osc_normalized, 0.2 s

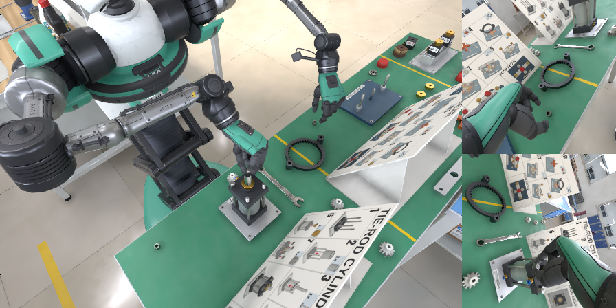R 462 30 151, 19 -32 -93, 83 56 -2, 1, tips 15 35 124, 16 58 125, 7 44 66, -10 40 58, -21 40 53. L 406 388 45, -6 -12 -99, -89 45 0, 21, tips 15 -21 124, 15 -72 125, 6 -43 73, -10 -40 66, -21 -39 59. Base. Camera 756 -223 733, -50 34 -80, 65 76 -8

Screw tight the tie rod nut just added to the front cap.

[0.003, 0.000, 0.004, -0.012, -0.011, -0.652, 1.00, 0.000, 0.000, 0.000, 0.000, 0.000, 0.000, 0.000, 0.000, -0.009, 0.000, 0.000, 0.000, -0.002, 0.004, -0.009, 0.000, 0.000, 0.000, 0.000, 0.000, 0.000, 0.56, 0.000, 0.000, 0.000, 0.000, 0.000, 0.000, 0.000, 0.000, 0.000, 0.000, 0.000, 0.000, 0.000, 0.000, 0.000, 0.000, 0.000, 0.000]
